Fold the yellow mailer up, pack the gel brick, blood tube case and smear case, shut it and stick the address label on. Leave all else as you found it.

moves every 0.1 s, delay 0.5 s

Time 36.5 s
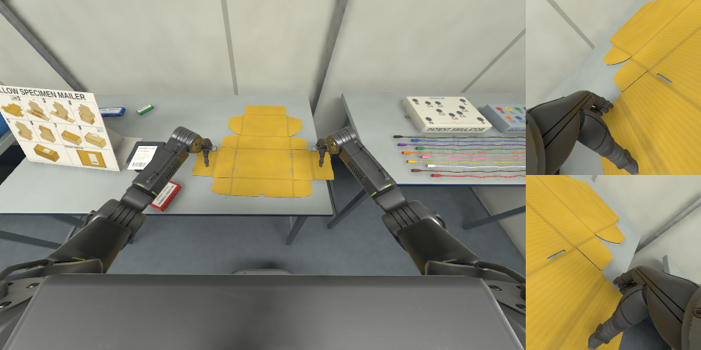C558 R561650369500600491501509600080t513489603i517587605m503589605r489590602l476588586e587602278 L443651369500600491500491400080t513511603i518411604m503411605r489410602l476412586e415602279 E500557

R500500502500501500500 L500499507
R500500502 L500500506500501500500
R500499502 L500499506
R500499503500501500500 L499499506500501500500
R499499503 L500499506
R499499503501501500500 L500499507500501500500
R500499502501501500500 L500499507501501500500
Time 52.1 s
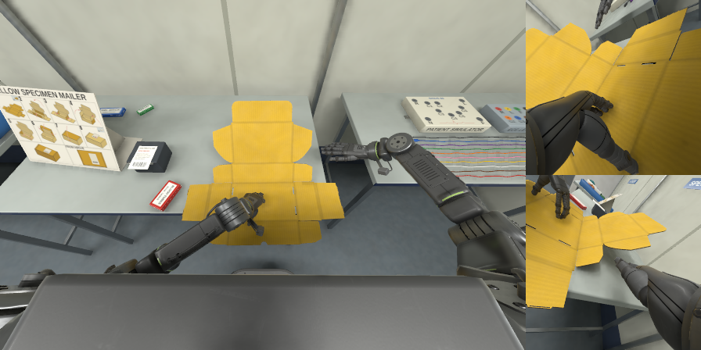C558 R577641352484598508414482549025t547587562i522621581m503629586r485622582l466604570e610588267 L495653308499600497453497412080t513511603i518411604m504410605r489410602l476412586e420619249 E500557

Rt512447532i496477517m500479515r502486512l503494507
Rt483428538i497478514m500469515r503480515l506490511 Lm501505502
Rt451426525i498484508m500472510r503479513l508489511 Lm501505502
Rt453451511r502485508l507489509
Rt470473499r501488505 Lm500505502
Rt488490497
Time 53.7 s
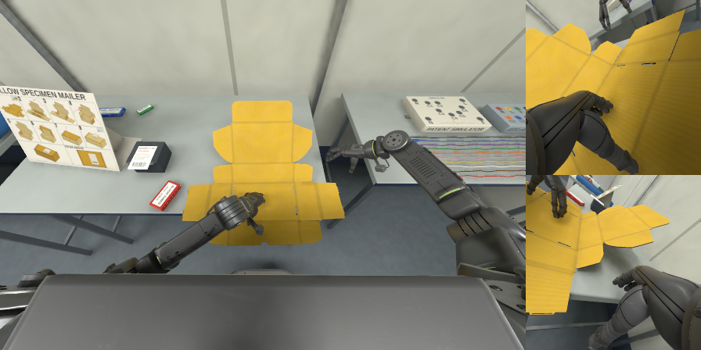C558 R574642351487599498417490554080t513489603i518586605m504590605r489591602l476588586e609587269 L494651307498600496452495412080t513511603i518411604m504413607r489410602l476412586e420618250 E500557

R476510499487506497500 L494500518502526497500
R471514499 L494504515502526496500
R469516500 L494505513502526496500
R477513500 L494505513502525496500
L495506512502524497500
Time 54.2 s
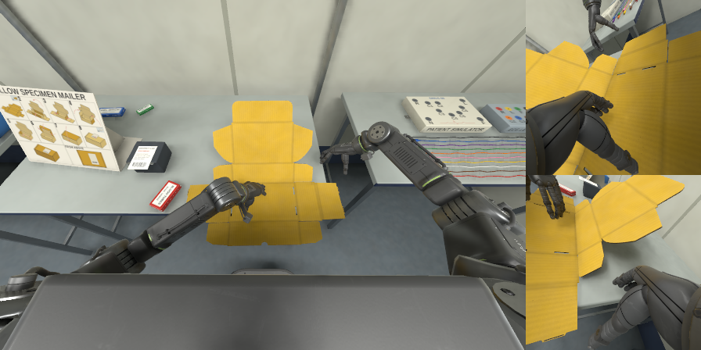C558 R569643350493596472424513564080t513489603i518586605m504590605r489591602l476588586e604586278 L493647315498600497430496428080t513511603i518411604m503411605r489410602l476412586e415613260 E500557

L496511509501518498500
R498500499 L498516505
L499520501500504499500
R499499497 L500520499
R499495489 L500516499
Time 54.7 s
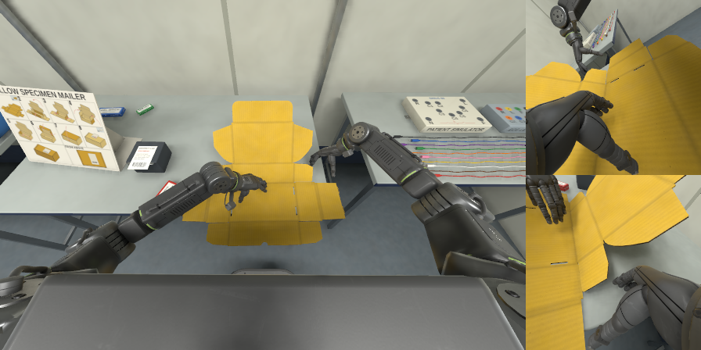C558 R559648350494592461428523565080t513489603i518586605m504590605r489591602l476588586e597589283 L491648322502600500409501458080t513511603i518411604m503410605r489410602l476412586e410606268 E500557

R498492480 L499510498
R498489473
R497488471
R496488469i500503499 Lt501497501m501498501
R495487469i500503499e522491481
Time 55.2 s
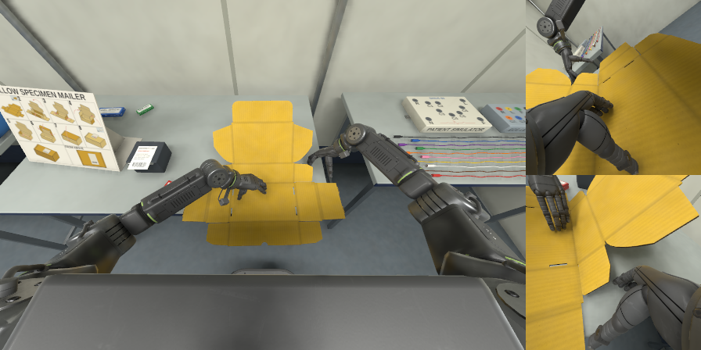C558 R557649350494592461428523565080t513489603i518586605m504590605r489591602l476588586e597589283 L490654324504600500404504473080t513511603i518411604m503411605r489410602l476412586e410605271 E500557

R494487469i500503499
R492487469 Lt501496501
R487489471499500500500 Lm500497501
R482489474i501500500
R477490479 Lt501495502
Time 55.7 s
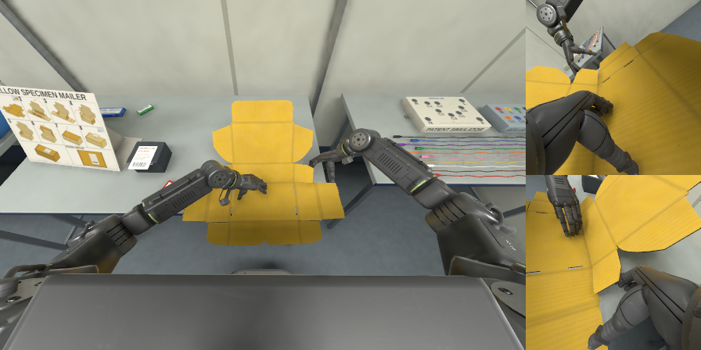C558 R556645341494592462428522566080t513489603i517587605m504590605r489591602l476588586e604589276 L491654325504600501404504472080t512512602i518411604m503412605r489410602l476412586e411605272 E500557

R474491483
R471492488 Lt501495501
R469493492i501499500
R468495499 Lt501495501m500497501
R468498505 Lt501494502
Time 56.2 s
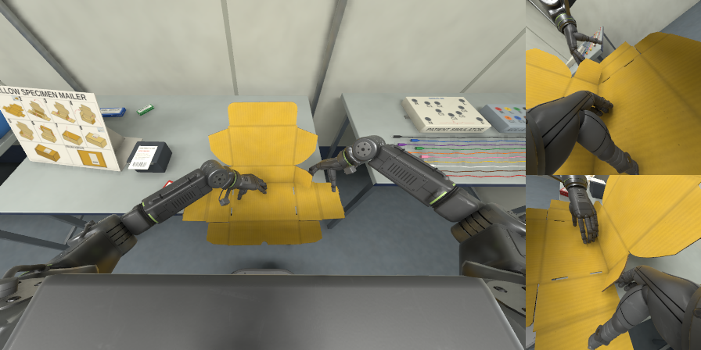C558 R553641329494592462428523566080t513489603i517590604m504590605r489591602l476588586e611585270 L490654325504600501404504472080t513512602i518411604m503411605r489410602l476412586e411605272 E500557

R468501510i502501500 Lt501493502
R471504513
R480504511 Lm500497500
R489502507i499500500
R496501503 Lt501494501
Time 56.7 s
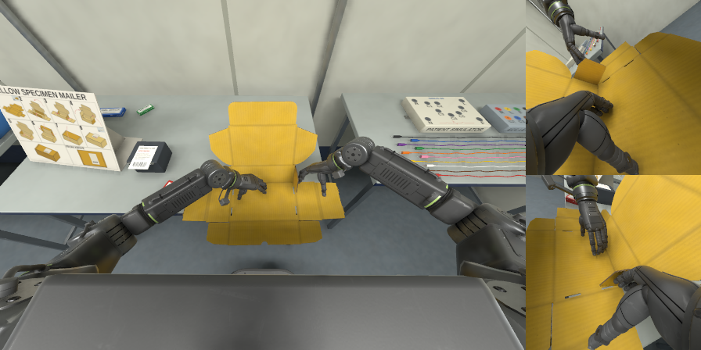C558 R542638325494592461428523566080t513489603i517588604m504590605r489591602l476588586e609587271 L490654325504600501404504472080t513512603i518411604m503411605r489410602l476412586e411605272 E500557

R502499500 Lt501495500
R520493495
R540487491
R557482487
R562480484501499500500
